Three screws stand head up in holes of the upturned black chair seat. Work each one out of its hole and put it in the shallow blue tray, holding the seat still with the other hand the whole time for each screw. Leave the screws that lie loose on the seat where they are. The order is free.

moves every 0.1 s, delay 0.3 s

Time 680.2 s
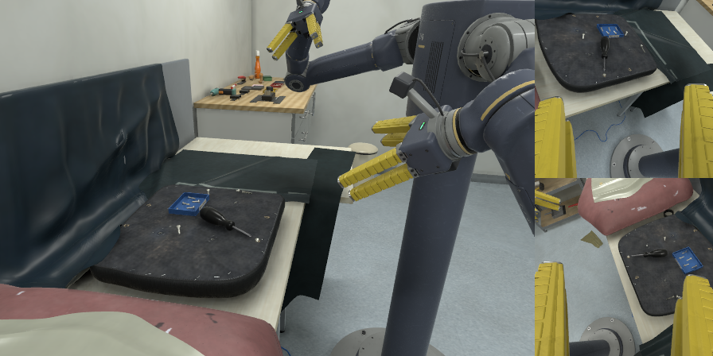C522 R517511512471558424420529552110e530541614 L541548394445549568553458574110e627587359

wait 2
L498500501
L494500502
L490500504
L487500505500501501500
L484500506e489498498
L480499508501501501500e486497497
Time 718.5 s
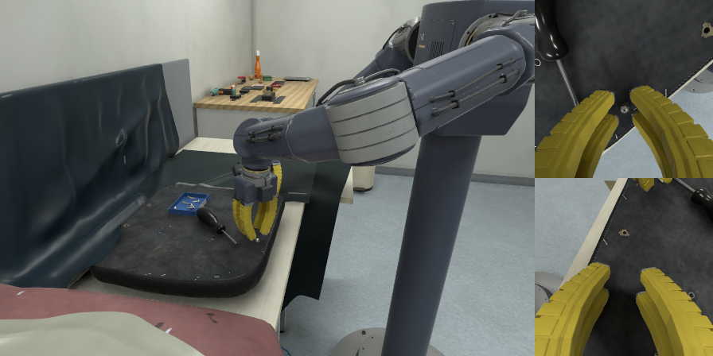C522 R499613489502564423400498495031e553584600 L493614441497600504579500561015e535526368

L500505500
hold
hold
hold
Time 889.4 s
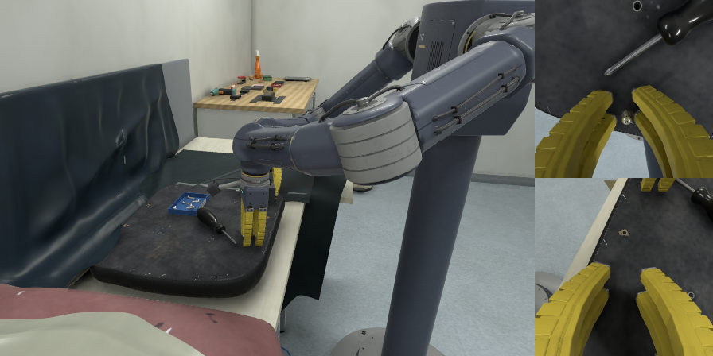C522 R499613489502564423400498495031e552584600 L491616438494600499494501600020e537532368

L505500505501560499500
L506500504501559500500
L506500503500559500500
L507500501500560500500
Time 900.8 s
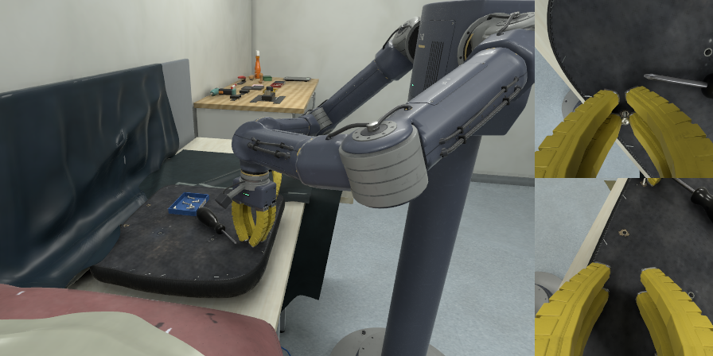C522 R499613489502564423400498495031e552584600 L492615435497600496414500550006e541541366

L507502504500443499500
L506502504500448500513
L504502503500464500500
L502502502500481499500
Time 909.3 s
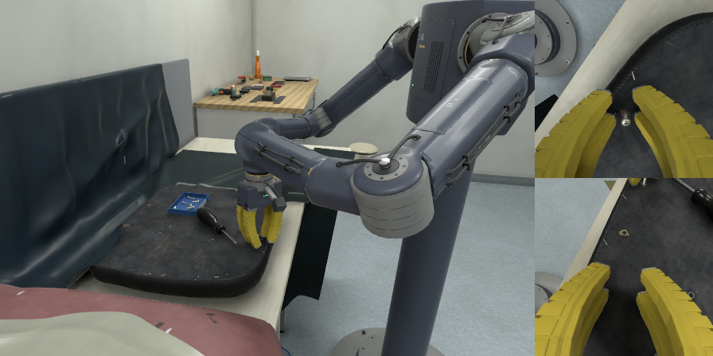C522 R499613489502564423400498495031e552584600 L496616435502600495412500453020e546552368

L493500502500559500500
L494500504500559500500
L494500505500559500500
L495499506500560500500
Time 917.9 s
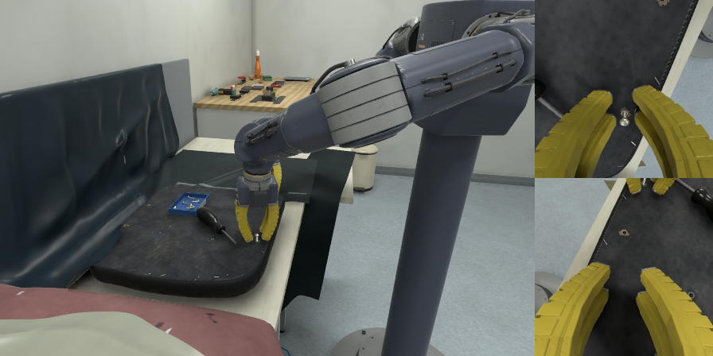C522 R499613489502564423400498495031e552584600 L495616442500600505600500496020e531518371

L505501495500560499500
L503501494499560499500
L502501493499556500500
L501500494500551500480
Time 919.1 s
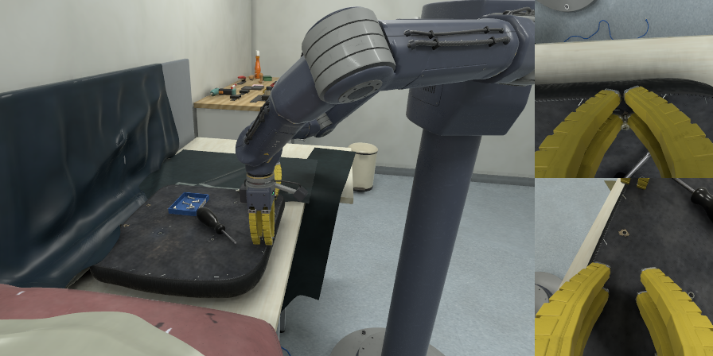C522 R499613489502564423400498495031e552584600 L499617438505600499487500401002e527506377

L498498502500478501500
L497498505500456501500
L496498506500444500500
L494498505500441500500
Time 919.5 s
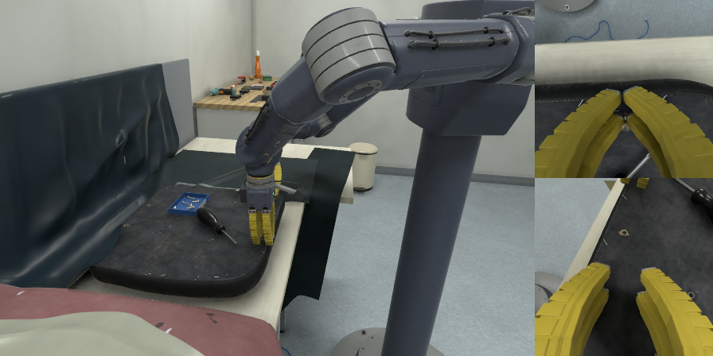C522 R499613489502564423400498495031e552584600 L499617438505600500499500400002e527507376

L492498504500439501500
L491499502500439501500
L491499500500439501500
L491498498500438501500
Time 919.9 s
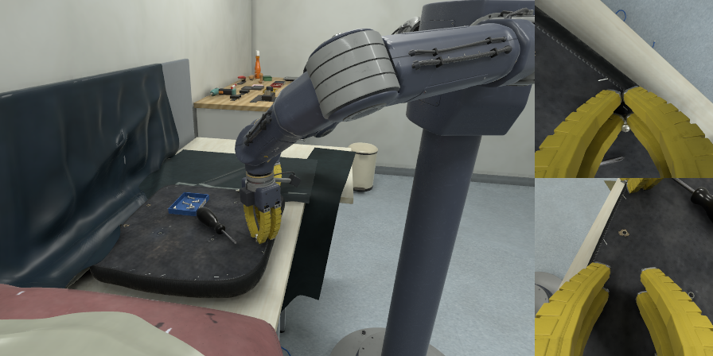C522 R499613489502564423400498495031e552584600 L498617441505600503565499424001e528512374

L492498496500438501500e508513492
L493499494500439500500
L494499492500439500500
L496499491499439500500
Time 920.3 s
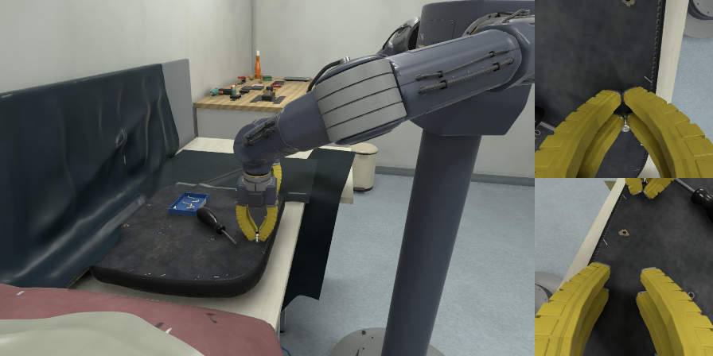C522 R499613489502564423400498495031e552584600 L494617443500600505600500504001e531520372

L498499490499438500500
L499499490500438500500
L501499490500439500500
L503499490499439499500
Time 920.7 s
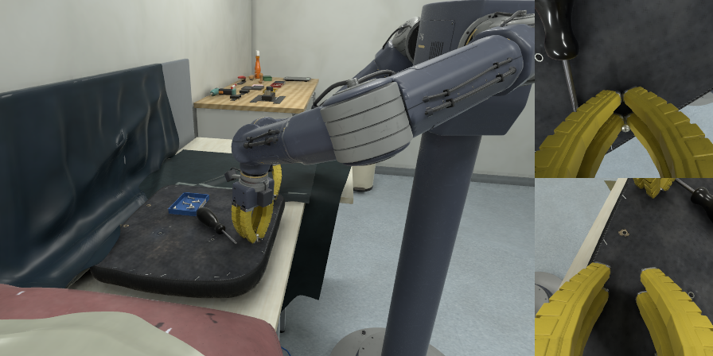C522 R499613489502564423400498495031e552584600 L491617441495600503550500586001e535528369

L505499491499439499500
L506499492500439500500
L508499494500440500500
L509499496500440499500e507515499
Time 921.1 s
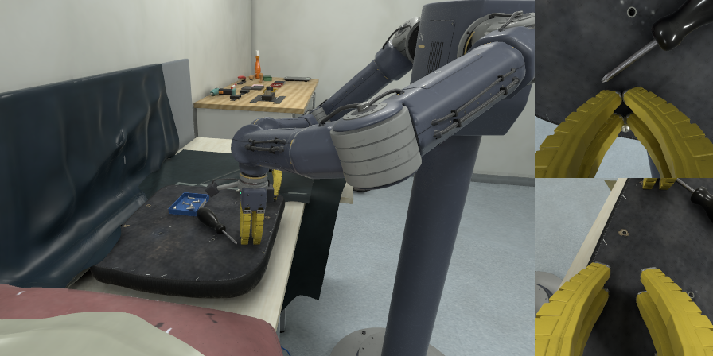C522 R499613489502564423400498495031e552584601 L490617437495600499474500597001e537533368

L509499498500440499500e506515500
L509498500500440500500
L509498503500439500500
L508498506501440500500
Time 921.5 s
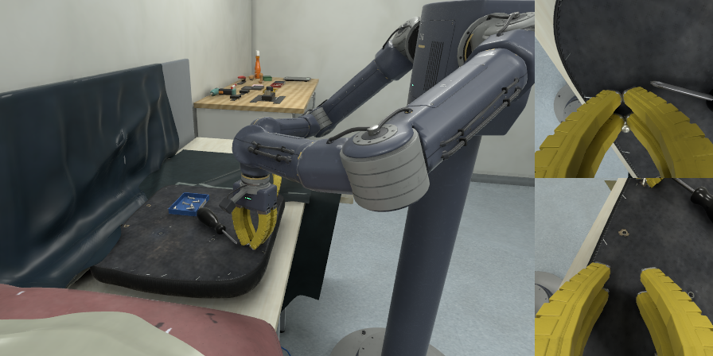C522 R499613489502564423400498495031e552584601 L493617434498600495409500541001e541541366

L506498508501443500500
L503497508501448500500
R500506500 L500497507500465500500
L497497505500482501500
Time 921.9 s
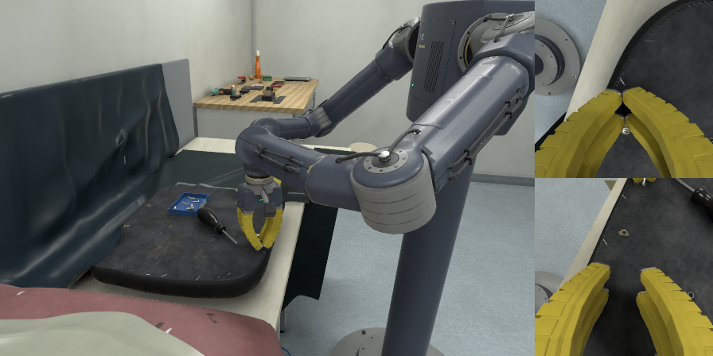C522 R499613489502564423400497495031e552584601 L498617434503600495416500446000e546551367

L496496504501492501500
L495495503
L495494503
L495493503
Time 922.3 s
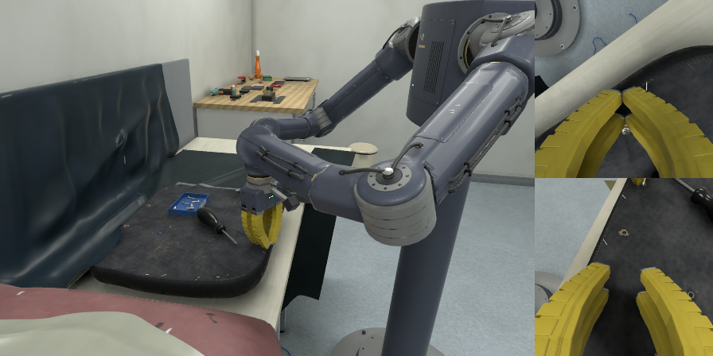C522 R499613489502564423400498495031e552584600 L499617435505600496438500421000e547555368

hold
hold
L496496503
L496498503501500501513
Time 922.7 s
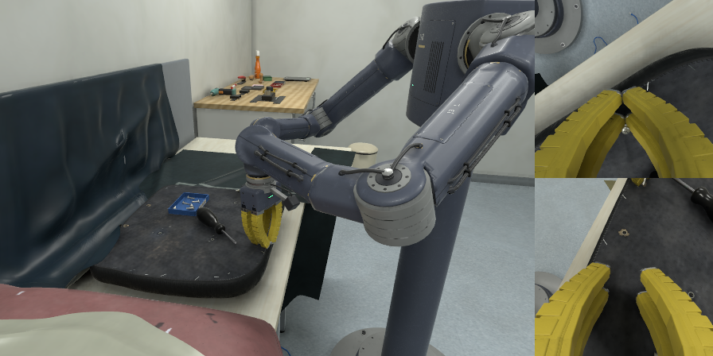C522 R499613489502564423400498495031e552584600 L499617435505600496439500421000e547555368

hold
hold
hold
hold
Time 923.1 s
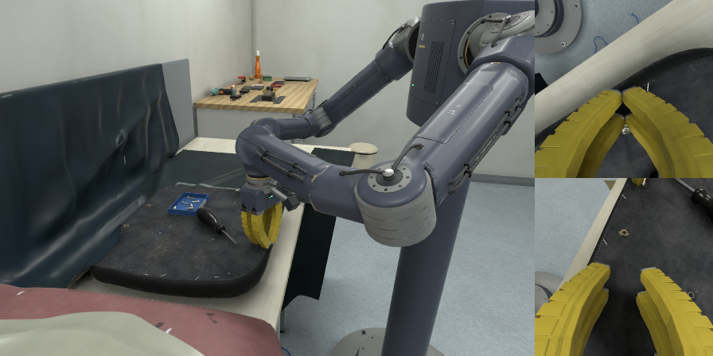C522 R499613489502564423400498495031e552584600 L499617435505600497439501421000e547555368

hold
hold
hold
L497498498500522500500
L494496496500544500500
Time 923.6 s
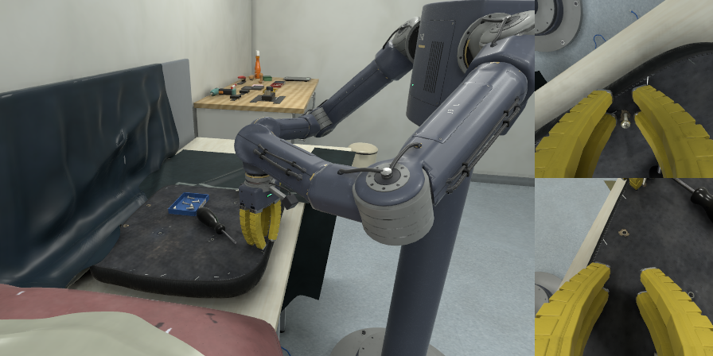C522 R499613489502564423400498495031e552584600 L498616436504600497439500421020e547555369

L493497496500555500500
L493499498500558500500
L492500500500559500500
L492500500500559500500
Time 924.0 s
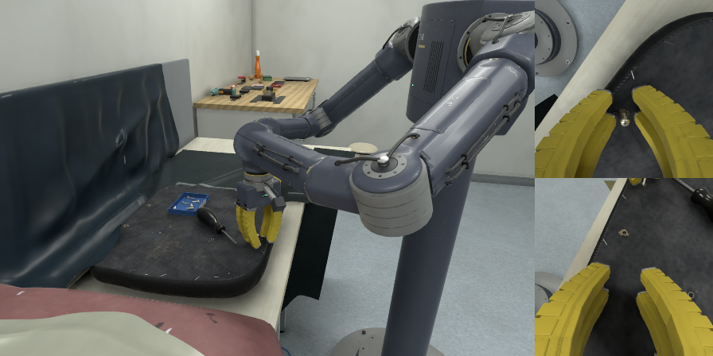C522 R499613489502564423400498495031e552584600 L496615435502600495407500462020e544549367

L493500502501560500500
L493500504501560500500
L494500505500560500500
L495500506500559500500
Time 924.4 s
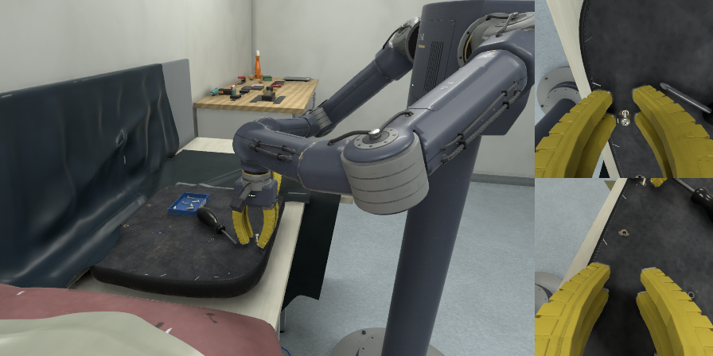C522 R499613489502564423400498495031e552584600 L493615435497600495412500548020e541540367

L497500507500559500500
L499500508500560500500e492480503
L501499508500560500500
L502499507500559499500
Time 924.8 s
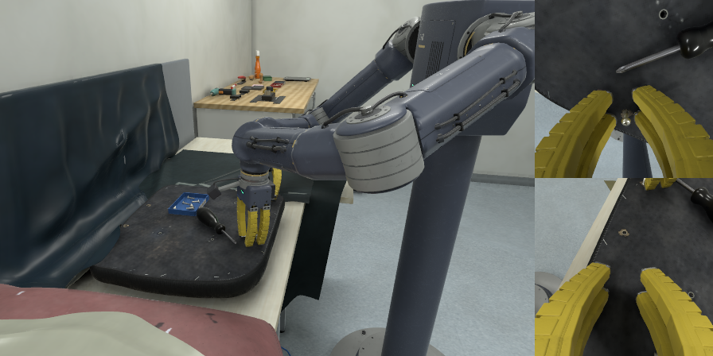C522 R499613489502564423400498495031e552584600 L491615437495600498472500596020e538535367

L504500506500559499500
L505500506501559500500
L506500504501560500500
L506500503500560500500
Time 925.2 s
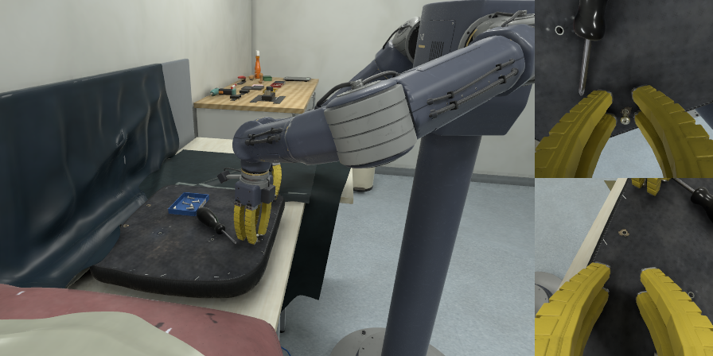C522 R499613489502564423400498495031e552584600 L492615441496600503566501575020e534525369

L506500501500560499500
L507500500500559499500
L507500497500559500500
L507500496500560500500
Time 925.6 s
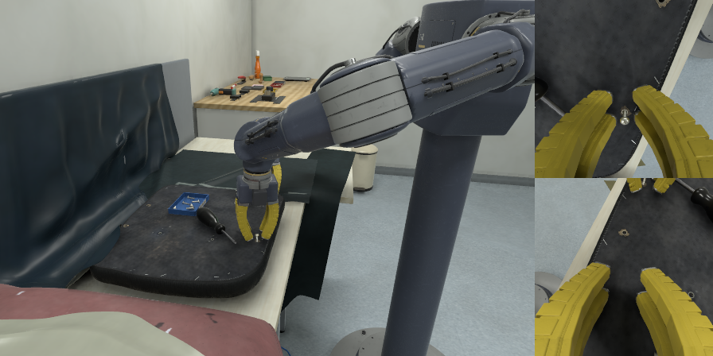C522 R499613489502564423400498495031e552584600 L495615442500600505600500496020e531518371

L505500495500560500500
L503500494500559500500
L502500493499556499500
L501500493499551499488
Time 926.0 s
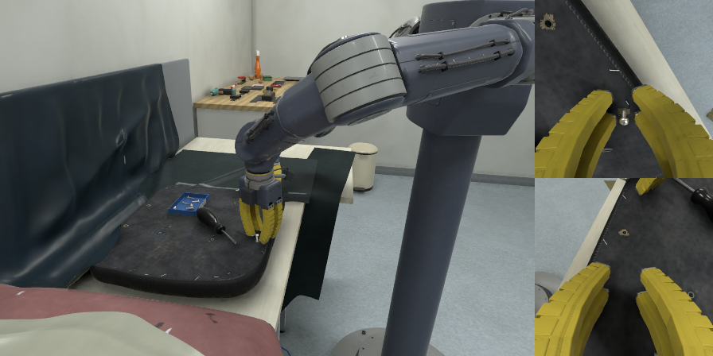C522 R499613489502564423400498495031e552584600 L498615440504600504560501420020e529511373

L500500496500535500500
L500500498500517500500
L500500499500506500500
hold
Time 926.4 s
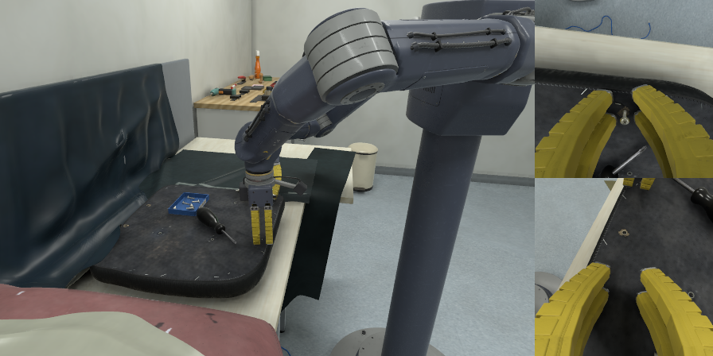C522 R499613489502564423400498495031e552584600 L498615438505600500493500400020e527506376

hold
hold
L500500499500500500497
hold
hold
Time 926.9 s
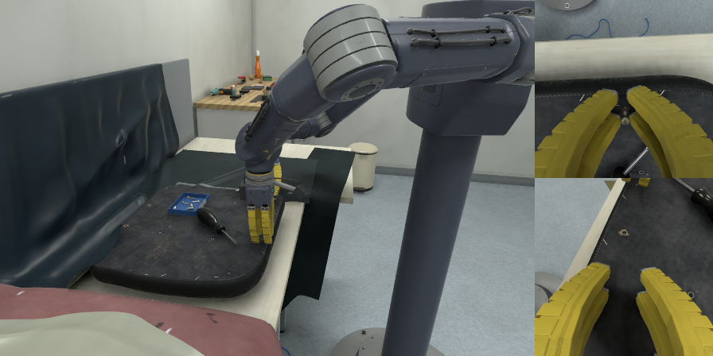C522 R499613489502564423400498495031e552584600 L498615438505600500487500401009e527505376

L500501502499478500500
L499501505500456499500e502509497
L498501506500445500500e504513494
L496501506500441500500e506516492
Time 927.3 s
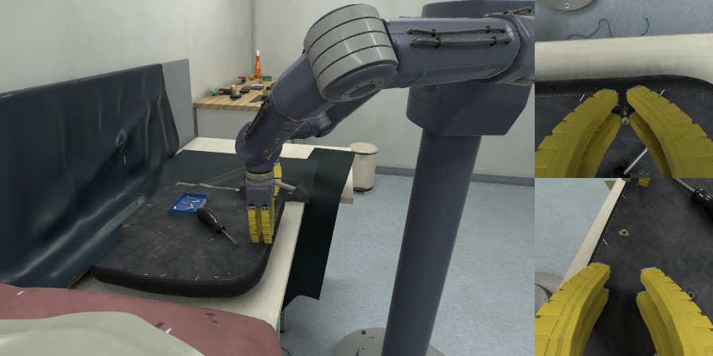C522 R499613489502564423400498495031e552584600 L498615438505600500490500400008e527506376

L495500505500440500500
L494500504501439500500
L493500503501439501500
L492501501500440500500
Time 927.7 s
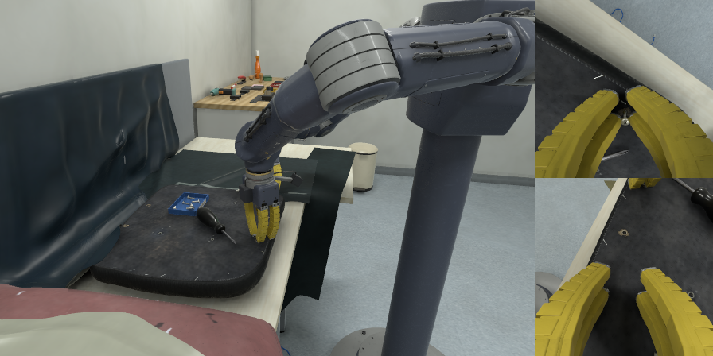C522 R499613489502564423400498495031e552584600 L498615440504600502557500418008e528510374

L492501499500440500500
L492500498500439501500
L493499496500439501500
L494498495500440501500
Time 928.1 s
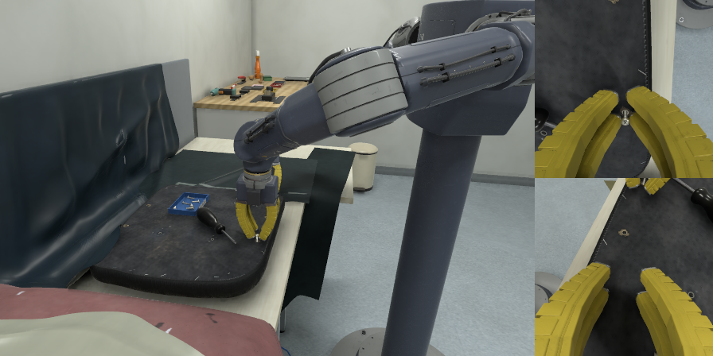C522 R499613489502564423400498495031e552584600 L495615442501600505600500493007e531518371

L494498495500441501500
L495498494500440500500
L496498493500440500500
L498498492500441501500
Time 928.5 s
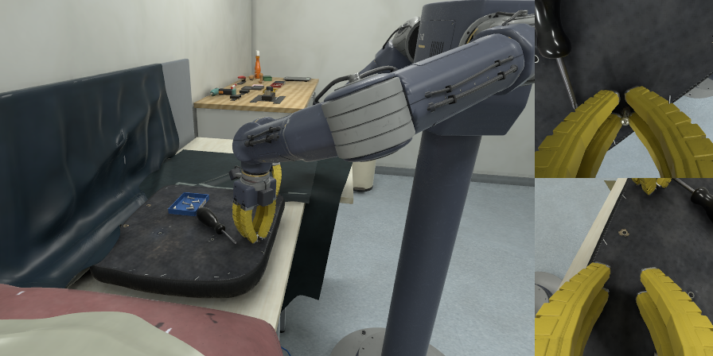C522 R499613489502564423400498495031e552584600 L492616440496600503567500574005e534525369

L500498492500441501500e506512497
L501498492500440500500
L503498493500440500500
L504498493499440500500
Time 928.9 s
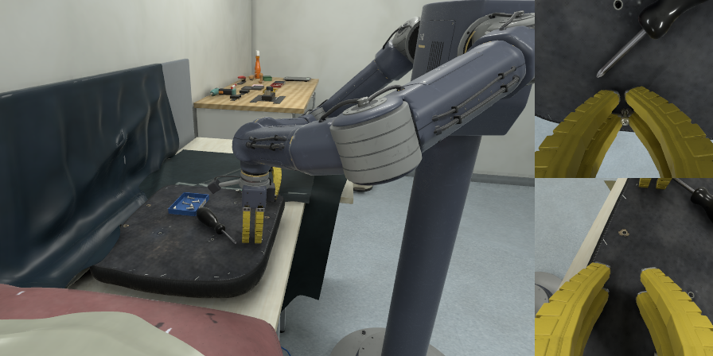C522 R499613489502564423400498495031e552584600 L491616438495600499485500599005e537533367

L505498495500440499500
L506498496500440499500
L507498498500441500500
L507498500500441500500
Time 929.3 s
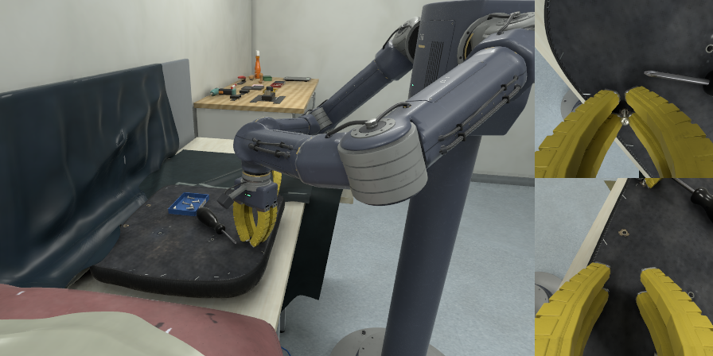C522 R499613489502564423400498495031e552584600 L493616435497600495408500540005e541542367

L507498502500444500500
L506498503500449500500
L504498502500465500500
L502498501500482499500
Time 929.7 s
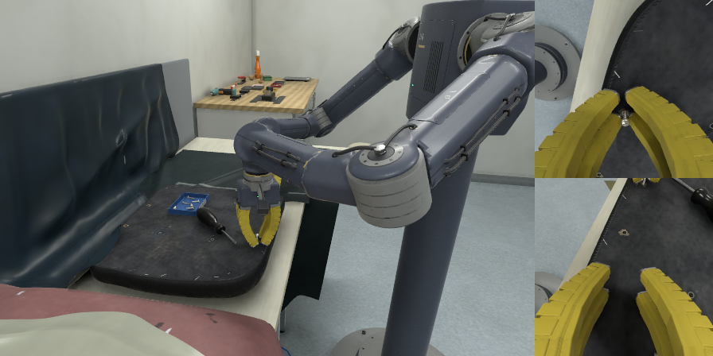C522 R499613489502564423400498495031e552584600 L496616435501600495407500464006e544548367

L501497500
L500495500501499500500
hold
hold
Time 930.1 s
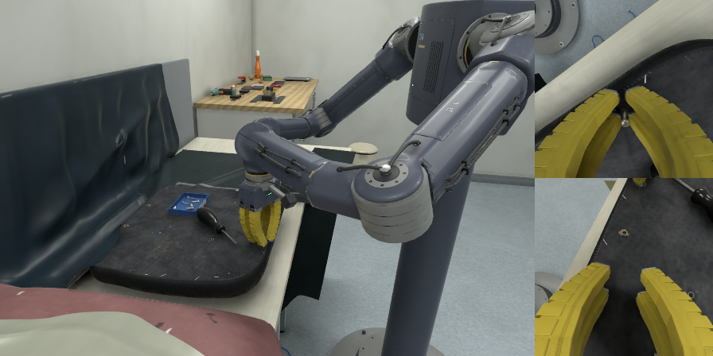C522 R499613489502564423400498495031e552584600 L497616436504600496438499421006e546554369

hold
L500498500500501500513
L500499500
hold
